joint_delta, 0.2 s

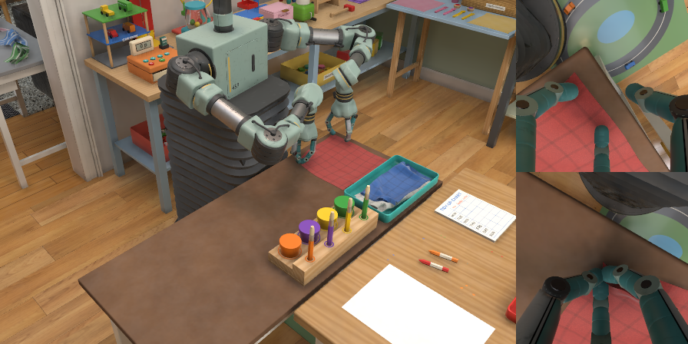R joints 71 5 -88 114 -151 130 159, 327 20 16, -1 -11 -99, 14 98 -11, 0, tips 0 -6 147, 8 3 147, -7 2 147. L joints 77 55 -92 132 -141 110 122, 357 255 23, 2 10 -99, 16 98 10, 59, tips 0 37 146, 32 -19 147, -32 -19 147. Torso joints 262. Base. Camera 1139 -1188 1009, -52 62 -59, 77 63 -1

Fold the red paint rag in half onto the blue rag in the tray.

R499500499500499499500528t500523485i470485477m529485477 L493508508499506491505501t500500500i501499500m500500500
